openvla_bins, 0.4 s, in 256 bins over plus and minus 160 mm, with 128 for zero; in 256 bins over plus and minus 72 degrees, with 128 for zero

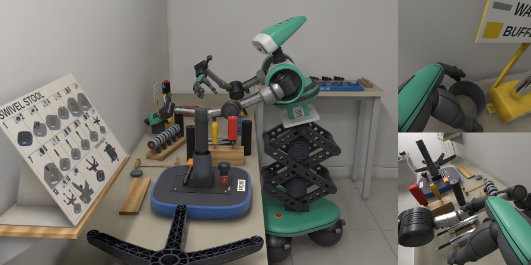R 52 -208 2253, 55 77 -31, -71 24 -66, 86, tips 15 -4 125, 24 97 126, 6 97 126, -9 40 66, -21 39 59. L -236 -57 2417, 11 41 91, 99 2 -14, 96, tips 15 9 124, 23 -103 125, 7 -103 125, -10 -40 66, -21 -39 60. Base. Camera 777, -2 -95 -32

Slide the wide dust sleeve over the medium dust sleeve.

128 128 128 128 128 128 228 128 128 128 128 128 128 128 128 128 128 128 128 128 128 128 127 135 130 128 128 128 245 128 127 129 128 130 129 128 130 128 128 128 128 128 128 128 128 128 128
